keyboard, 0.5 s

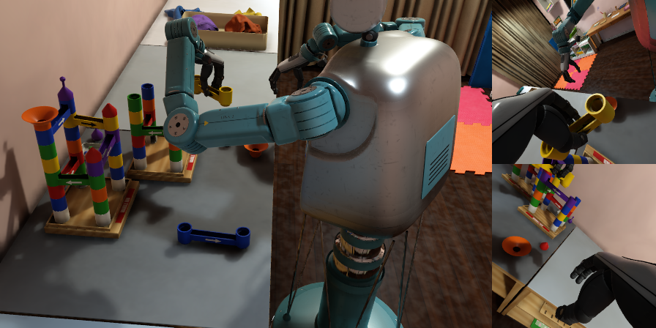R 169 764 1553, 0 100 0, -99 0 16, 57, tips 15 11 124, 21 82 126, 4 83 126. L -72 659 1331, 0 100 0, -58 0 -81, 20, tips 15 -27 124, 21 -61 126, 4 -62 125. Base. Camera 1663, 2 57 82, 100 -4 0

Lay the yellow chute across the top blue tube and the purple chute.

L> a86 r14 w60 q21 x15
